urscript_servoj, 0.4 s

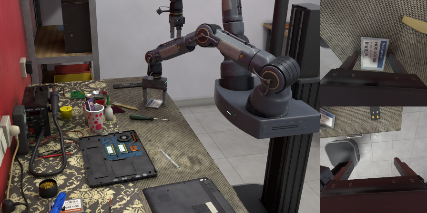R joints 52 1 -3 98 -13 65 -51, 243 -542 256, 0 0 -100, 0 -100 0, 110. L joints -60 93 -22 42 13 63 110, 410 -295 16, 0 0 -100, 86 -50 0, 84. Torso joints 499. Base. Camera 782 1362 747, -21 -89 -41, -97 23 1
servoj([0.9052, 0.0170, -0.0460, 1.7171, -0.2221, 1.1286, -0.8839]) # right
rq_move(0) # right
servoj([-1.0428, 1.6269, -0.3855, 0.7263, 0.2276, 1.1052, 1.9161]) # left
rq_move(59) # left
set_torso([0.499])
set_base([0.000, 0.000, 0.0000])

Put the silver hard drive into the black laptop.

servoj([-1.0410, 1.6296, -0.3858, 0.7195, 0.2271, 1.1116, 1.9165]) # left
rq_move(152) # left
set_base([0.000, 0.000, -0.0002])
